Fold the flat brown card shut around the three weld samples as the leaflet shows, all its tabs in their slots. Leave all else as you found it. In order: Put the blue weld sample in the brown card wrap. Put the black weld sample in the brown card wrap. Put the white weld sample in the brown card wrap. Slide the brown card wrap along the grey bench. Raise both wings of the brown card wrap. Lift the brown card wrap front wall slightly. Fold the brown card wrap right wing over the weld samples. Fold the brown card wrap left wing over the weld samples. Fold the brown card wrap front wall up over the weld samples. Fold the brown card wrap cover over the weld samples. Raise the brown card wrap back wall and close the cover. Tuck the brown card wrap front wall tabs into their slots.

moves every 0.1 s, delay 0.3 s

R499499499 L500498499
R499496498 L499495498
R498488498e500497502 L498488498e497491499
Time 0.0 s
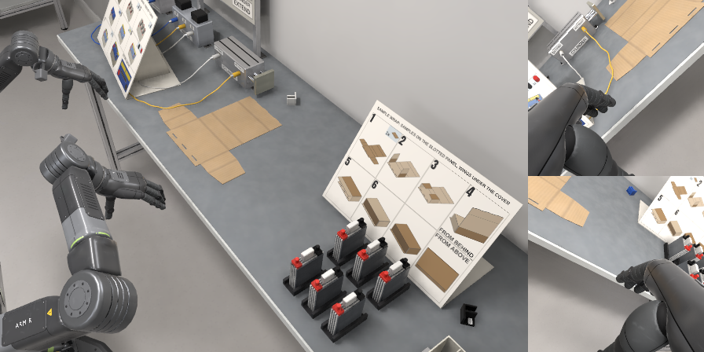C547 R425726440500600500590500543096t515488623i521606624m504606625r487607622l472604602e432688356 L367733549500600500410500457096t515512623i521394624m504394625r487393622l472396602e284733533

R498479497501500499500e500492502 L498479498501500499500e493478497
R498473498e497485502 L498472498e486460494
R498472498e496482501 L498471497e480445491
R499474498e495482501 L499473498e481443490
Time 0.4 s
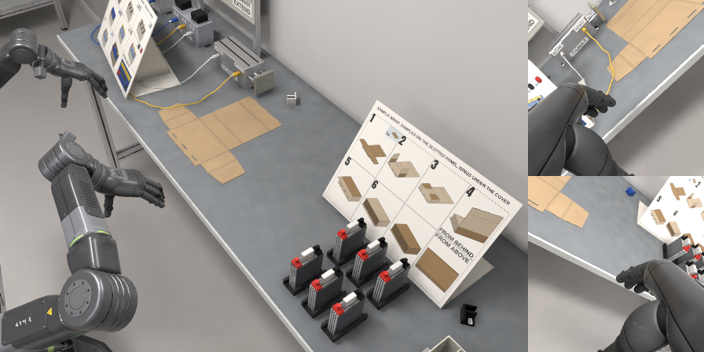C547 R424721440500600500590500543096t515488623i521606624m504606625r487607622l472604602e432686357 L367729549500600500410500457096t515512623i521394624m504394625r487393622l472396602e283728532

R500478499e496483501 L501477500e486453491
R501482499e496484501 L502481500e491463494
R501481500e496483500 L501480500e492464494
R501480499e496482500 L501479499e493465494
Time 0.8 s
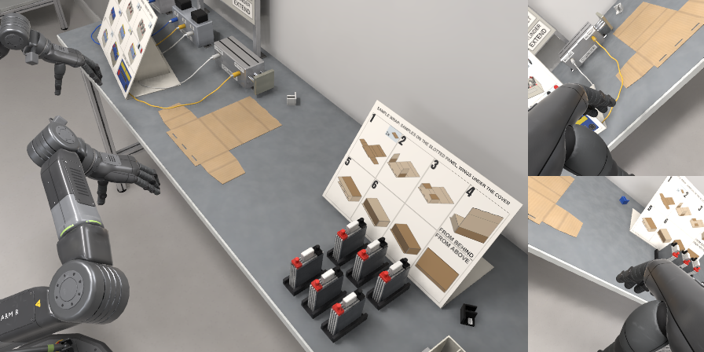C547 R423710440501600500590499543096t515488623i521606624m504606625r487607622l472604602e430679357 L366718549500600501410500457096t515512623i521394624m504394625r487393622l472396602e276705528

R500481499e497484501 L501480499e496468496
R501482499e497484501 L501481499500500500500e497470497
R502486500500500501500e498486501 L501485499e497475498
Re500493501 L501493499
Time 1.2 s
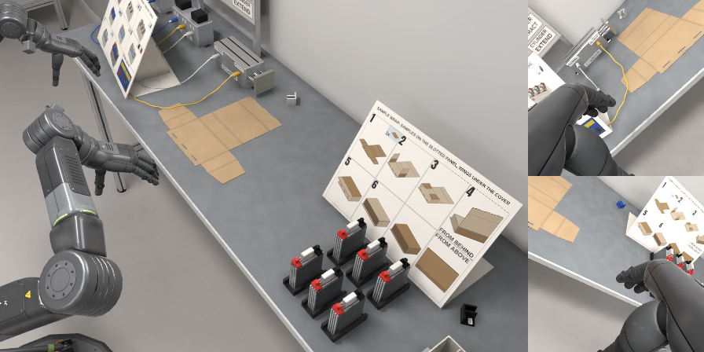C547 R424703440501600500590499543096t515488623i521606624m504606625r487607622l472604602e429672356 L367711549500600500410500457096t515512623i521394624m504394625r487393622l472396602e273690526

R501499499 L501499499500500500500
hold
L501498499
hold
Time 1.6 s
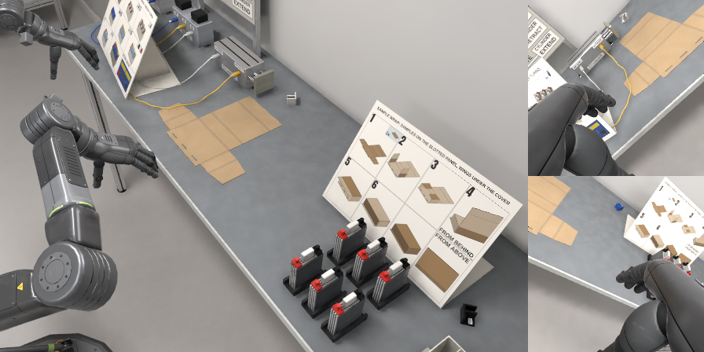C547 R424700440499600500590500543096t515488623i521606624m504606625r487607622l472604602e429669356 L367708549500600500410500457096t515512623i521394624m504394625r487393622l472396602e272684525

hold
hold
Li498500500m500512501r500507501l500501500
Li496500500m500543488r500533498l502518507
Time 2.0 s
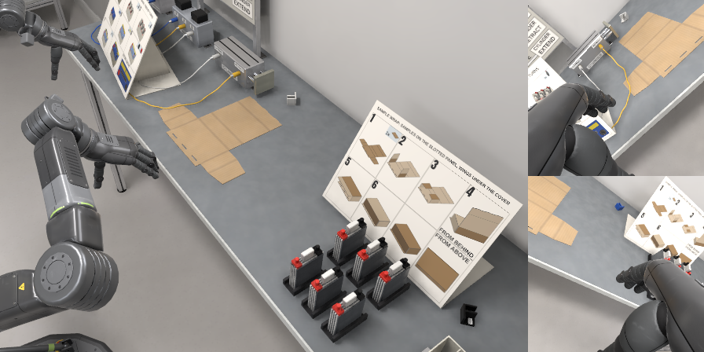C547 R424700440500600500590500543096t515488623i521606624m504606625r487607622l472604602e429669356 L367708549500600500410500457096t515512623i521394624m504394625r487393622l472396602e272683525

Li495500500m501558464r502561474l505549500
Lm502543455r502554453l507562474
Li498500500m502519466r504530452l505543455
Lr502507473l503515462
Lm500502493r500501492l501500480
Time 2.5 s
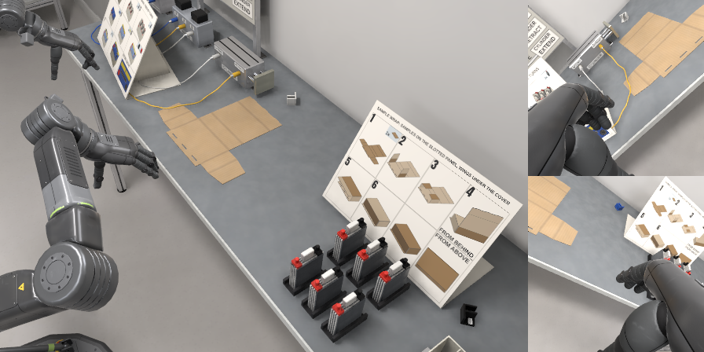C547 R424700440500600500590500543096t515488623i521606624m504606625r487607622l472604602e429669356 L367708549500600500410500457076t515512623i517395624m505447602r486445608l474432608e272683525

Lm500501495r500500495
Rm500499500 Ll501500496
Ri498500500m500488501r500494501l500499500
Ri496500500m500457488r500467498l502482507 Ll500500499
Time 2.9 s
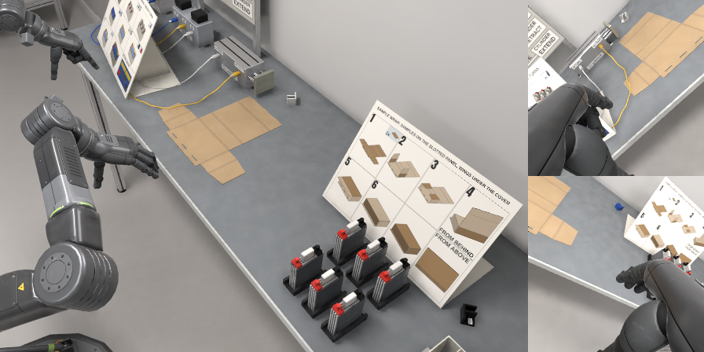C547 R424700440500600500590500543096t515488623i521606624m504606625r487607622l472604602e429669356 L367708549500600500410500457072t515512623i515395624m506456577r490460570l479461562e272683525

Ri495500500m502442464r502438474l505451500
Rm502457455r502445453l507438474
Ri498500500m502481466r503470452l505457455
Rl503485459
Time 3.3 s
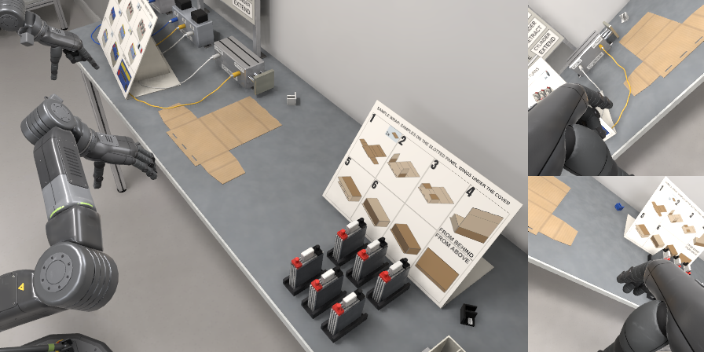C547 R424700440500600500590500543094t515488623i519606624m504588625r487595623l472600604e429669356 L367708549500600500410500457072t515512623i515394624m506457574r490460567l479461560e272683525

Rm500498493l500499480
Rm500499495l500500494
R500500499r500500498
R500500500l501501499
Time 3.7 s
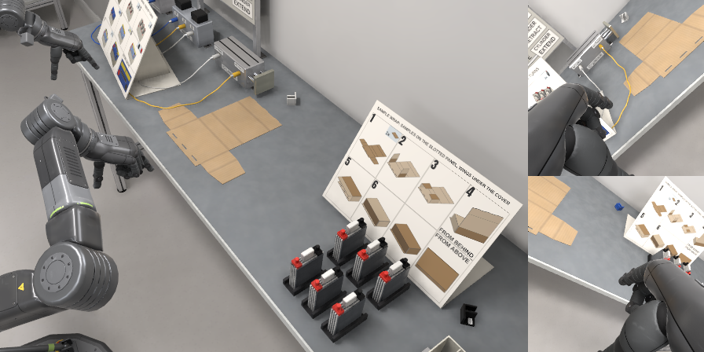C547 R424700440500600500590500543072t515488623i516605624m506544579r490540570l479539563e429669356 L367708549500600500410500457072t515512623i515394624m506457574r490460567l479461559e272683525

R499501503502500502500r500500498
R499502507504500504500
R499503510506500506500r500500498
R499504514508500507500e502505501
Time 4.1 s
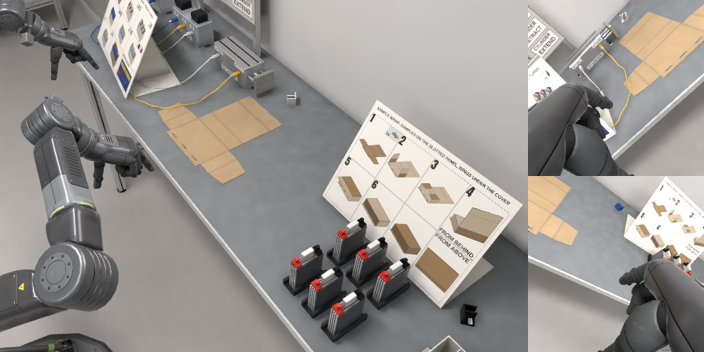C547 R424700441500600500590500543072t515488623i515605624m506543574r490539568l479539560e429669357 L367708549500600500410500457072t515512623i515394624m506457574r490460567l479461559e272683525

R499505517510500508500r500501499e503508501
R499504520512501510500e504511501
R499504524514501512500e504512503
R500504526516502514500e504513503
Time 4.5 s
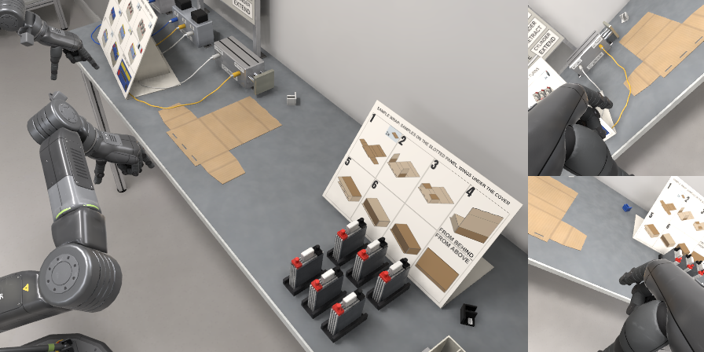C547 R424702446491599509590504543072t515488623i515606624m506543574r490539567l479539560e430672357 L367708549500600500410500457072t515512623i515394624m506457574r490460567l479461559e272683525

R500503528517502515500e505516501
R501503530519502517500e506521502
R502502532520503518500e506521504
R505501533521504518500e505523503
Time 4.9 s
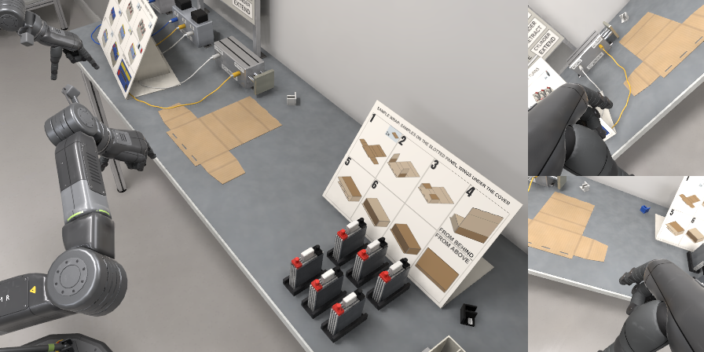C547 R422703458474592529590512543072t515488623i515606624m506543574r490540567l479539560e432678358 L367708549500600500410500457072t515512623i515394624m506457574r490460567l479461559e272683525

R507500533522505519500e505527504
R510498531523505521500e504527505
R514497529524506522500e503528504
R519496526526507523500e502530502
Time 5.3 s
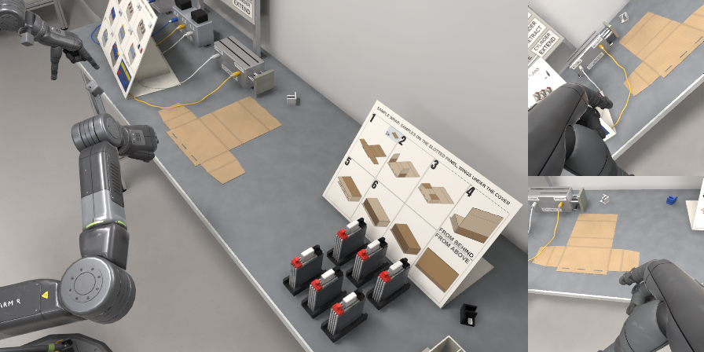C547 R423703473455572553587523544072t515488623i515606624m506543574r490540567l479539560e434687360 L367708549500600500410500457072t515512623i515394624m506457574r490460567l479461559e272684525

R523497523527508524500e502534503
R528497518527509524500e501534502
R532499513527510524500e499535502
R536499507528511525500e497535502
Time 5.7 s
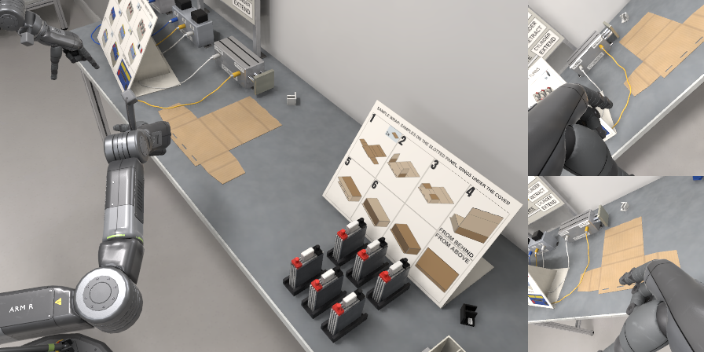C547 R429701486443533575582534546072t515488623i515606624m506543574r490540567l479539560e435699361 L367707549500600500410500457072t515512623i515394624m506457574r490460567l479461559e272683525

R537502501528510525500e495535502
R531500497529508529500e494533503
R519489496532504536500e494525507
R508479495535499545500e495518511
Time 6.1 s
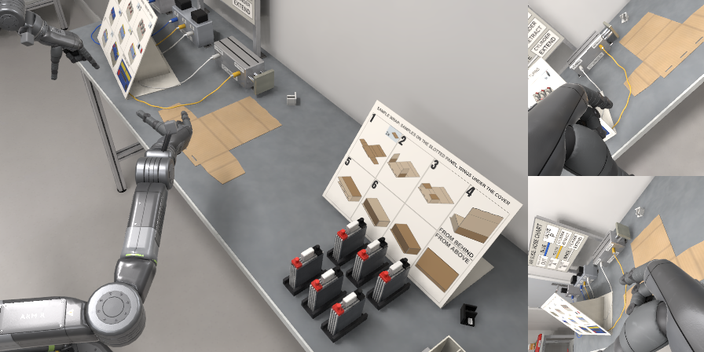C547 R443699492452483586574544550072t515488623i515606624m506543574r490540567l479539560e434713362 L367707549500600500410500457072t515512623i515394624m506457574r490460567l479461559e272683525

R505473493537495551500e494514514
R516473487538495556500e495510515
R532470479539495559500e497501513
R546472473538495558500e499494511
